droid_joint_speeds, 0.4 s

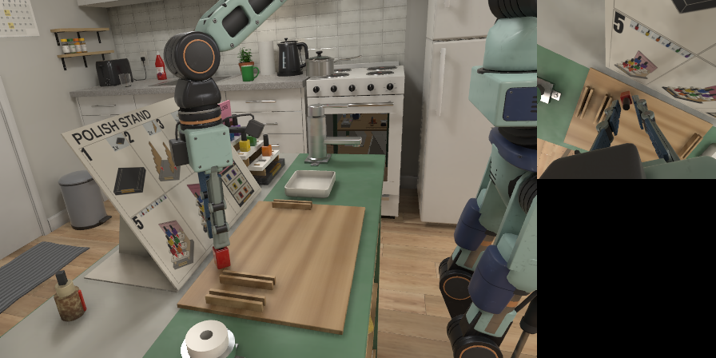R joints -30 68 17 57 -19 57 6, 546 401 77, 0 0 -100, 65 -76 0, 29. Torso joints 442. Base. Camera 271 905 376, 31 -88 -35, -95 -30 -8

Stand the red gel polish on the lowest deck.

[0.00, 0.03, 0.00, -0.01, 0.00, -0.01, 0.00, 0.79, 0.000, 0.000, 0.000, 0.000]
